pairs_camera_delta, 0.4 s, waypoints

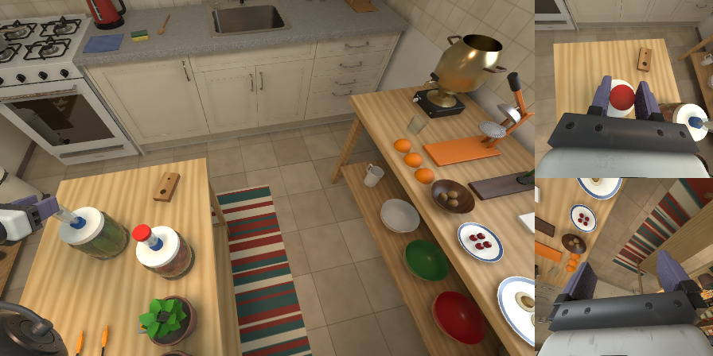R 623 153 318, -1 51 86, -54 72 -44, 94. L -528 63 540, 5 -34 94, 100 6 -4, 38. Base. Camera 777, 0 -56 -83

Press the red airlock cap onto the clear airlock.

R: position x=+0 y=+0 z=+0 | L: position x=+0 y=-3 z=+13 grip=-9 | base forward=+0 left=+0 turn_left=+0.0
